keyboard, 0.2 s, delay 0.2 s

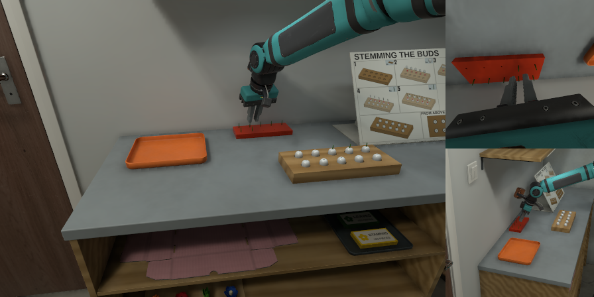R 94 297 858, -13 92 38, -95 1 -33, 14. Camera 1155, -1 43 90, 100 3 0

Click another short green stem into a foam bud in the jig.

> f1
